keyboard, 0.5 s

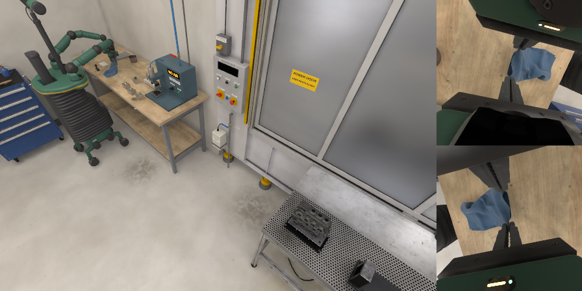R -1273 1232 2591, -7 100 0, 62 4 78, 7. L -1345 1215 2657, 5 99 -10, -62 -5 -78, 2. Base. Camera 1442, -1 72 69, 100 1 0

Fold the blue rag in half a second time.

R> d30 f18 w35 i5 l4 x2 L> d35 f27 w42 i5 l4 x2
